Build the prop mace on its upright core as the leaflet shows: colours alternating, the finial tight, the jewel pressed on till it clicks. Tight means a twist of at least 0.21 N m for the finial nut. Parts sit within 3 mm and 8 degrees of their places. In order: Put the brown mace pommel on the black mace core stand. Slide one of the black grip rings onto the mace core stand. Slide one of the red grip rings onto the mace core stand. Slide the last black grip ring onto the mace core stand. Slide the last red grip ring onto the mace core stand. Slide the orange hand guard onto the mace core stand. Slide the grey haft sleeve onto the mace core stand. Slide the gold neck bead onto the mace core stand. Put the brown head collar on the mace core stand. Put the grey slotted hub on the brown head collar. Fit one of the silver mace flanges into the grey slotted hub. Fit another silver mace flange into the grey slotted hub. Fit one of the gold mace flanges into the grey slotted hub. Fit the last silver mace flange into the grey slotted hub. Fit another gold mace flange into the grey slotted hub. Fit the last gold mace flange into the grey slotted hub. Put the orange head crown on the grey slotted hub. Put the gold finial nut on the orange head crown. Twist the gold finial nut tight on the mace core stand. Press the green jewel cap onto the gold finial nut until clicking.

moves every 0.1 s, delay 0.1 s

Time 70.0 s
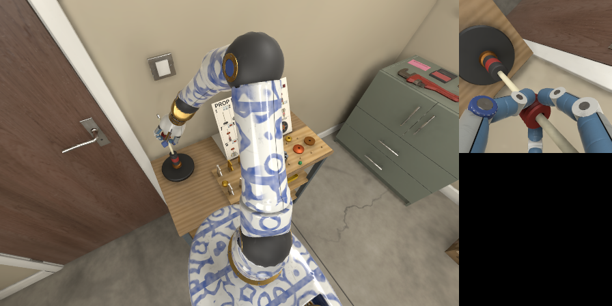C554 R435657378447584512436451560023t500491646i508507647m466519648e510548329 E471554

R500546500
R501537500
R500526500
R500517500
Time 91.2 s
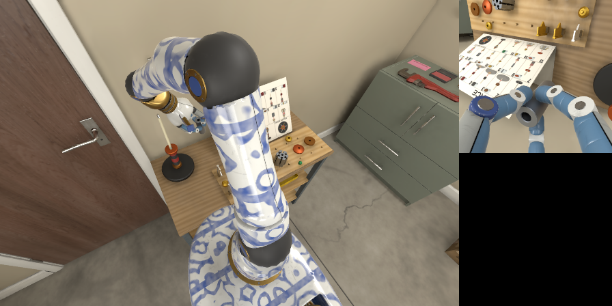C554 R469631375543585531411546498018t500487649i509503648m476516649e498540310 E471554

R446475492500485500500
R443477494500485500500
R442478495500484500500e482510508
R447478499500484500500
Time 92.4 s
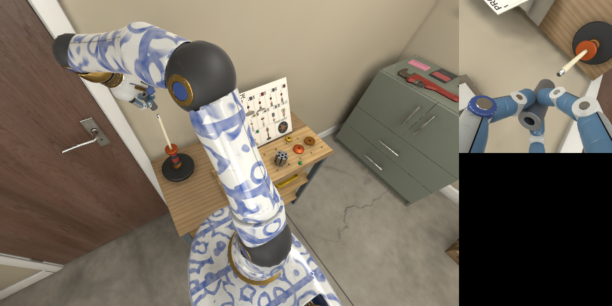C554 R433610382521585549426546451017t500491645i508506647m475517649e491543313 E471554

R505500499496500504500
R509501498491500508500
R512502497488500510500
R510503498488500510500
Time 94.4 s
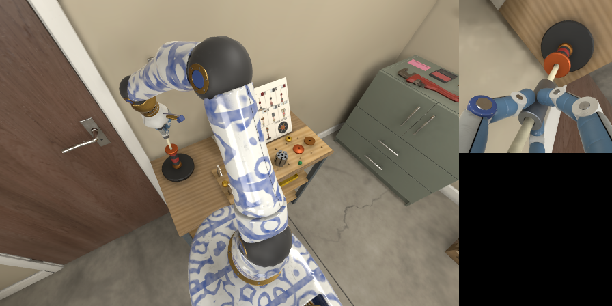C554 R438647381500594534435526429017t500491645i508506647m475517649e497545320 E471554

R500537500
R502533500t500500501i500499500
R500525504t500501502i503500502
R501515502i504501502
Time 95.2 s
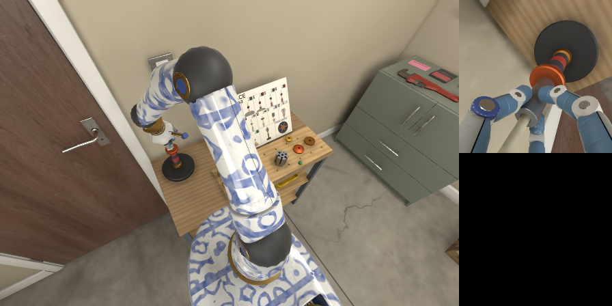C554 R438663381500593537435528429019t500487650i511506648m477516649e489551325 E471554

Rt500497501i503501499m492505501
Rt500493502i508503499m484509502
Rt500491503m483510502
Rt500495502i503501500m484509501
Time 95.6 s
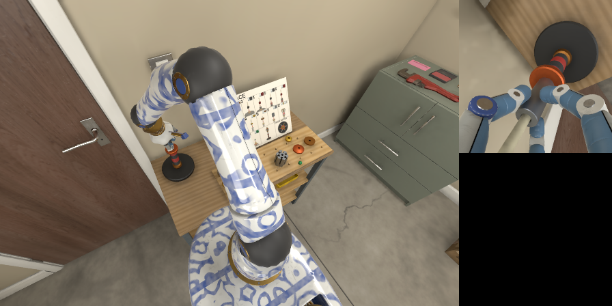C554 R438663381500593537436528429032t500484650i514508646m467521650e489551325 E471554

Rt500504499i499500500m489505498
Rt500508497i497499500m492503497
R502502503497501500500t500508496m493502496
hold
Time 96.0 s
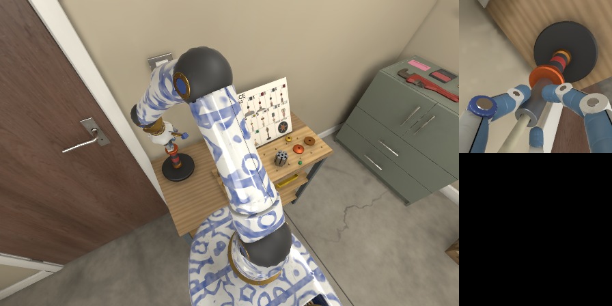C554 R438663381500593536435528429040t500486649i514508646m454528649e489551325 E471554

Rt500505497
Rt500506496
Rt500507496
Rt500507496
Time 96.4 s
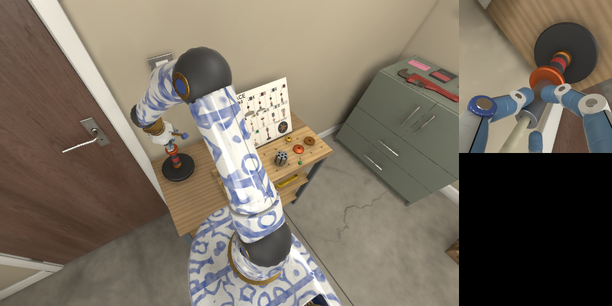C554 R438663381501593537435528429040t500490646i514508646m450529647e489551325 E471554

Rt500506497
Rt500506498
Rt500505500
Rt500503501
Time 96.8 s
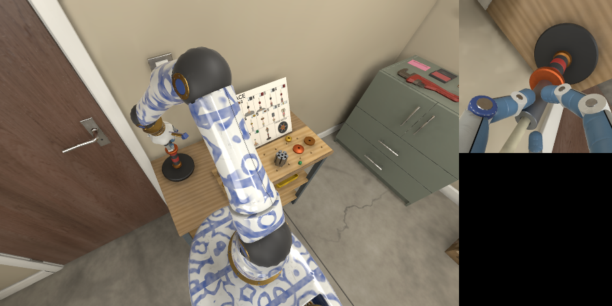C554 R438663381501593537436529429039t500491646i514508646m450529647e489551325 E471554

R502498499t500502501
R504495494t500501500
R506488481t500500498
R506481467
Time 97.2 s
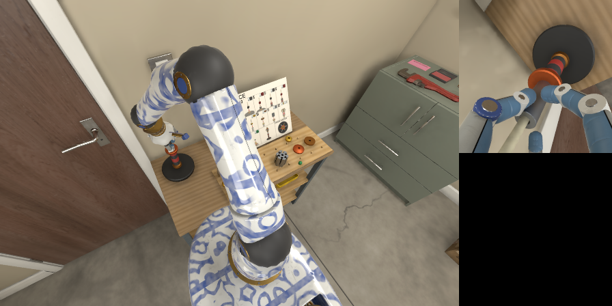C554 R439662378501594535435528429038t500492648i514508646m450529647e490550323 E471554

R519486470496510501500t500498499
R538497485492524501500
R553507500490532502500t500499501
R560512507490535504500
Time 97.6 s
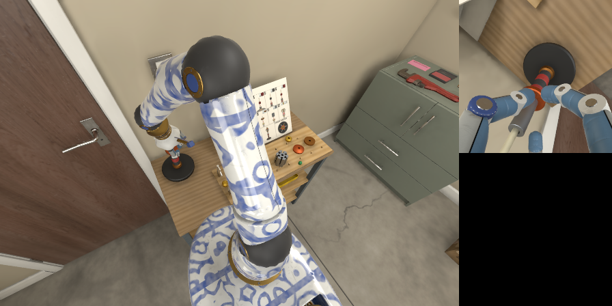C554 R451658369506596528420522444040t500490646i514508646m450529647e496544317 E471554

R561514509490536505500
R562514509491536505500
R563514510492535506500e531503514
R563514510493535508500
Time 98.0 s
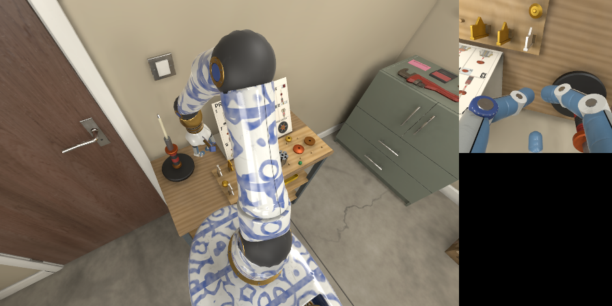C554 R477664372509599511401510490040t500490647i514508646m450529647e505543320 E471554

R563515511494536509500
R562515512495536509500
R560516514497535509500
R560516516499535509500
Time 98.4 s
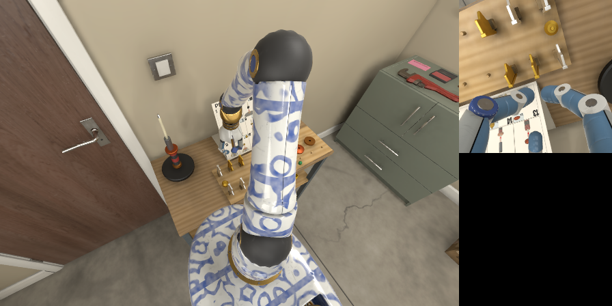C554 R503671377498600500409498542040t500490647i514508646m450529647e520546327 E471554

R558516518500535510500
R557517520501535510500
R556517522503535509500
R554517524504535509500
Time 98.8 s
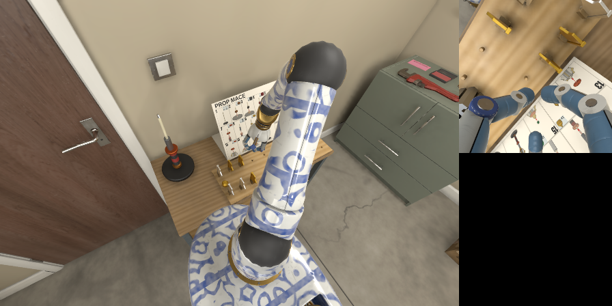C554 R527678386484599504444488582040t500490647i514508646m450529647e537552332 E471554

R554518526506536509500
R553519528507536508500
R549519530508535506500
R548519532509535506500
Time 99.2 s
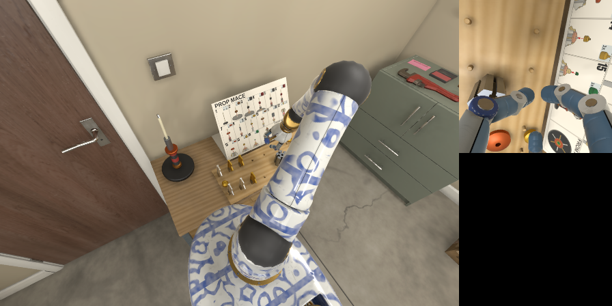C554 R550686398479595522496477597040t500490647i514508646m450529647e553562334 E471554

R546519534510535505500
R545520537510535503500
R543520538510535502500
R539519536510533500500
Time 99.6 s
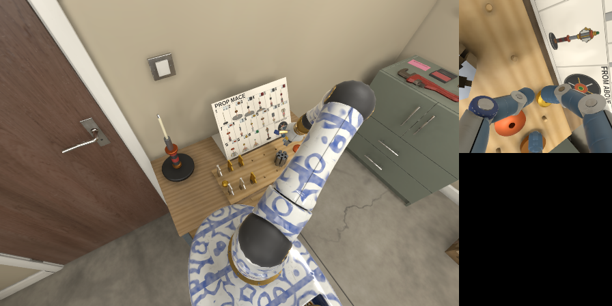C554 R570695414489590542546467583040t500490647i514508646m450529647e564574337 E471554

R532515530509527499500
R522510522507519499500
R511505513505511499500
R503501506
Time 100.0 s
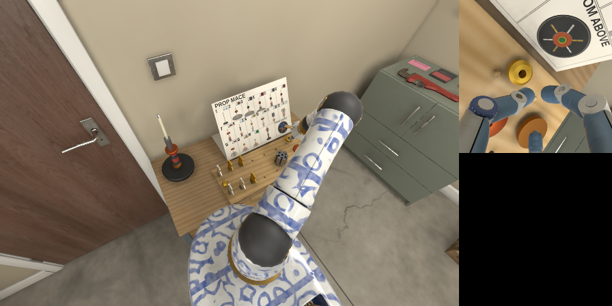C554 R584701425506585552571460558040t500490647i514508646m450529647e565585342 E471554

hold
hold
hold
hold
R499500500
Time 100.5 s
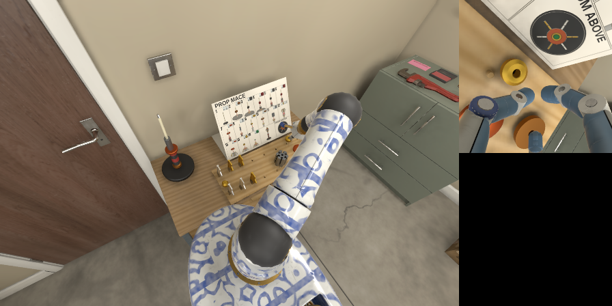C554 R584701426507584553572459556040t500490647i514508646m450529647e565586342 E471554

R498500501
hold
hold
hold
R490500502
